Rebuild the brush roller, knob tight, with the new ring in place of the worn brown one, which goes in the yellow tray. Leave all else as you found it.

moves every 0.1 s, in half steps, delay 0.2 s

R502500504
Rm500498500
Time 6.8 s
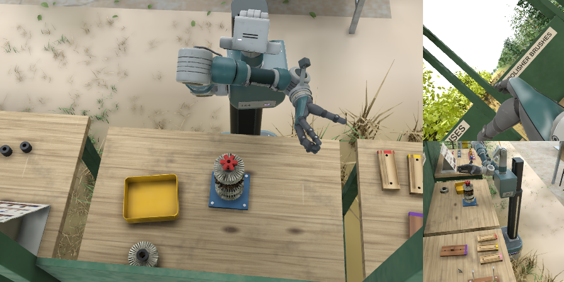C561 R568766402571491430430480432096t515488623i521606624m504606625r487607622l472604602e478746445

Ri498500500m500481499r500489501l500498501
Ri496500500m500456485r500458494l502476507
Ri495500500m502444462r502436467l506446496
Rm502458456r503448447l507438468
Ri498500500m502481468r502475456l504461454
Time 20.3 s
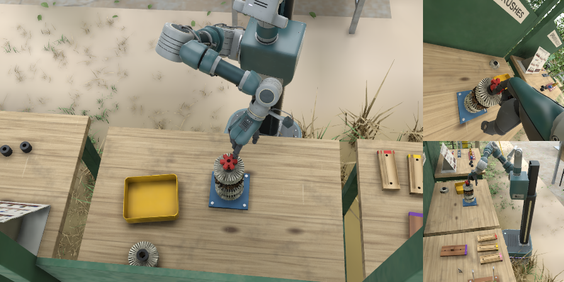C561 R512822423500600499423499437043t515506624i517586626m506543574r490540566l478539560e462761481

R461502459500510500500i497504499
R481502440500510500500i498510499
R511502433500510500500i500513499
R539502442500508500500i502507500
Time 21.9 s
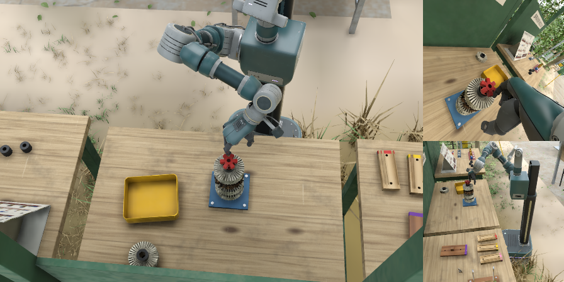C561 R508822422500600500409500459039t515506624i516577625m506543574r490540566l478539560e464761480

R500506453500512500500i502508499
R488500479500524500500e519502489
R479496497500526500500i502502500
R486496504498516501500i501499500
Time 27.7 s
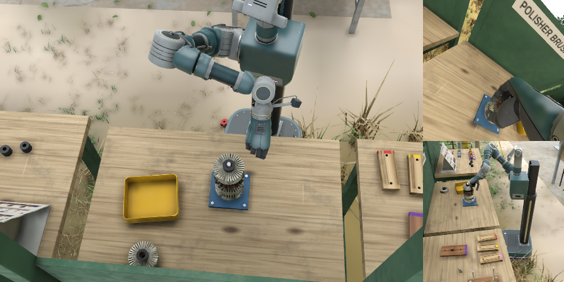C561 R528831424500600500485500401009t515530624i515564625m507543574r490540566l479539560e456767480

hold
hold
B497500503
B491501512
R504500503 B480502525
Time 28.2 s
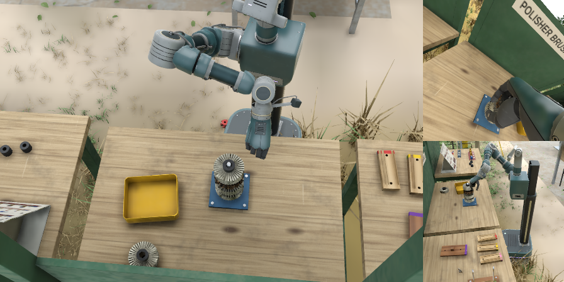C561 R528831424500600500485500401009t515530624i515564625m507543574r490540566l479539560e455767480

B470502538
B460503549
B452503559
B445503568
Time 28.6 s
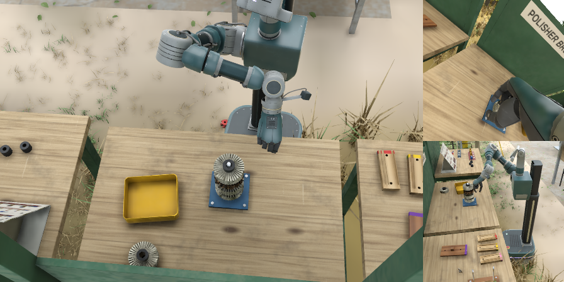C561 R537831429500600500491500400009t515530624i515564625m507543574r490540566l479539560e462767481

B441502575
B438502579
B435502581
B435502582
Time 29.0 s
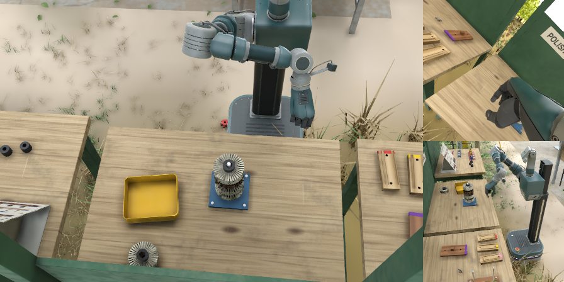C561 R568831455500600500512500401009t515530624i515564625m507543574r490540566l479539560e480767487

B436502580
B439502577
B443502571
B450502564
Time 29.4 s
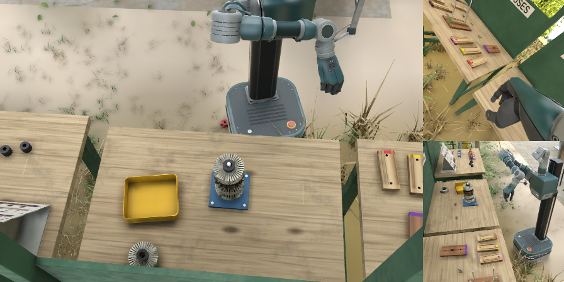C561 R591831484500600500532500405009t515530624i515564625m507543574r490540566l479539560e500767500

B458502554
B466502543
B475502531
B485501519
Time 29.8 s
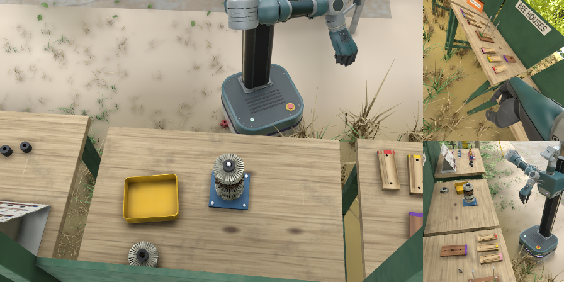C561 R607831517500600500550500414009t515530624i515564625m507543574r490540566l479539560e514767513

hold
hold
hold
hold
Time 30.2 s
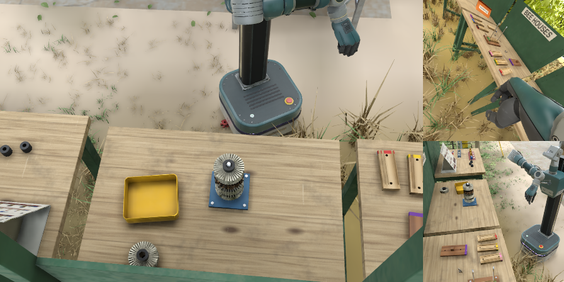C561 R610831525500600500555500416009t515530624i515564625m507543574r490540566l479539560e519767518

hold
hold
hold
hold
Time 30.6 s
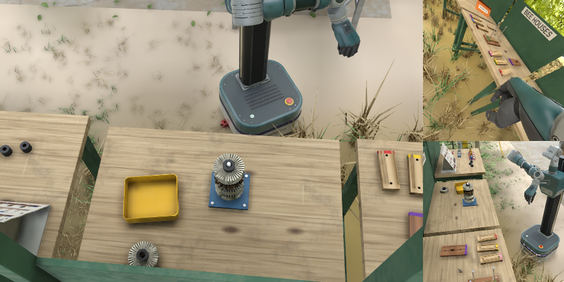C561 R610831525500600500554500416009t515530624i515564625m507543574r490540566l479539560e518767518

R489516505505500502500t501498500i500502500
R476536509512498503500t501492500i500507500
R459558512520498506500t501487500i500513500
R450570515523498507500t500483500i500517500
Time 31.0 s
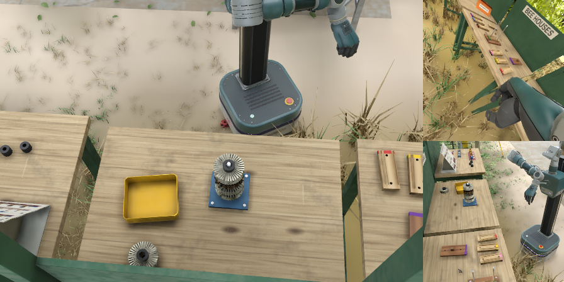C561 R609832525500600501554501416009t515529624i515565625m507543574r490540566l479539560e518767517

R443580515526496508500t500487500
R441584516528496509500e455552470
R440584517528496509500
R440584519528496509500
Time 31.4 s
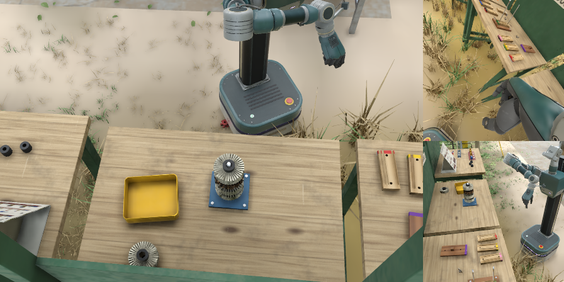C561 R597848528494598519556519419036t515512624i515582625m507543574r490540566l479539560e511776511

R440586519528496509500
R441586516528498509500
R441584516527498510500e456564487
R441584516527496510500e456560492
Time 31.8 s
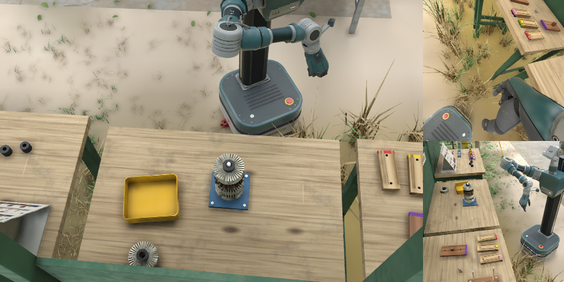C561 R585865532488591539556538427038t515510624i515583625m507543574r490540566l479539560e501788506

R440586519528496507500e452558496
R440586517528496507500e455562499
R443580515526496508500
R450572515524498509500
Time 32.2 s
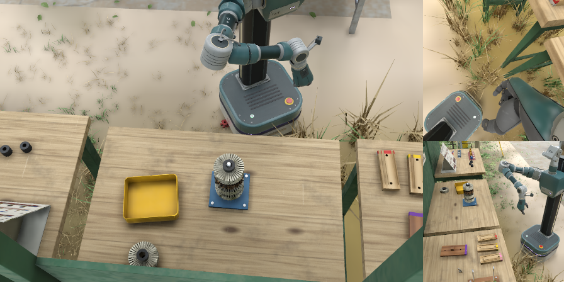C561 R572882536482581556555555437038t515510624i515583625m507543574r490540566l479539560e492801504

R461558511517498508500
R474540510511498504500
R487520506505500502500
hold
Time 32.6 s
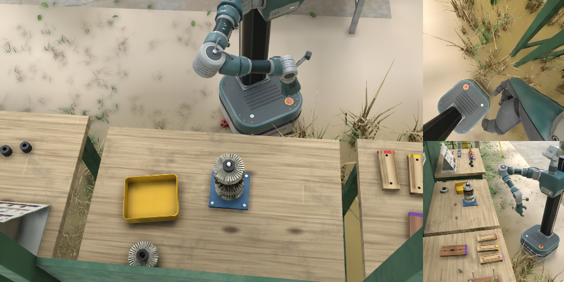C561 R563895539477571567553567448038t515510624i515583625m507543574r490540566l479539560e485812504

hold
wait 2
R508486494495508498500t500504500i500496500
R517472483491516495500t500508500i500492500m500500499r500500498l500500499
R525456473486526493500t500503500i500497500m499500500r499500500l501500500
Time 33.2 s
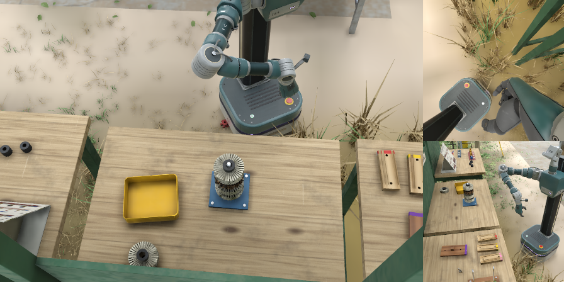C561 R562897539477569568553568449038t515510624i515583625m507543574r490540566l479539560e484814504

R529446469483532492500t500499500i500502500m500500501l501500500e489464510
R531440468481534493500r500500501l500500501
R531438468481534493500
R529438469482534491500
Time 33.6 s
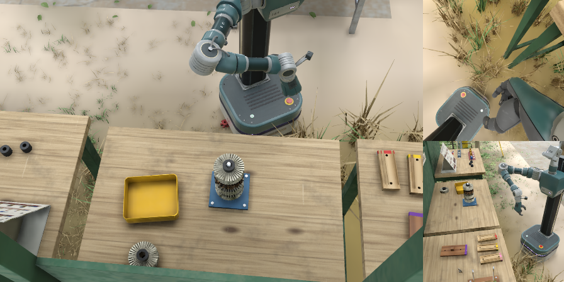C561 R565891535488575565547562438030t515515624i515578625m506543573r490540565l479539559e482809506

R528436469482534491500
R527434472481534491500
R528432474481534493500e511458508
R526434475481534493500e513454509
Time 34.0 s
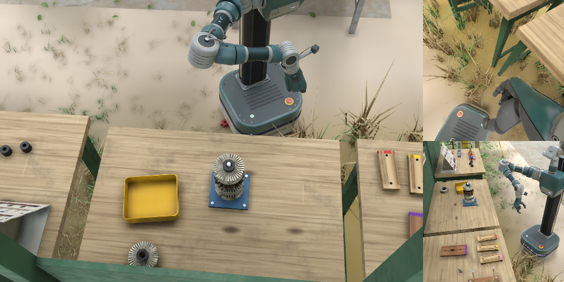C561 R572879527508583556533550420035t515512624i515581625m507543575r490540566l479539560e481802508

R524432476481534493500
R523432478481534491500
R524430480482534491500
R522430481482534491500
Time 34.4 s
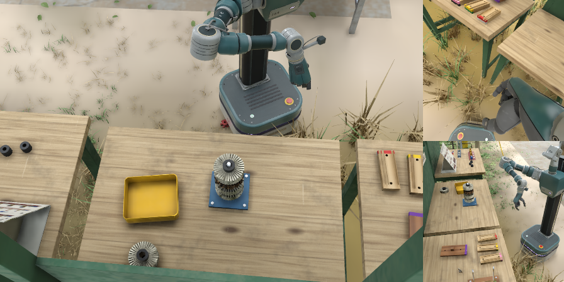C561 R578864520526589538512536407035t515512624i515581625m507543575r490540566l479539560e484793509

R520430482481536493500e526450512
R519430484481536493500e532446516
R518428487481534491500e531448519
R516426488481534491500
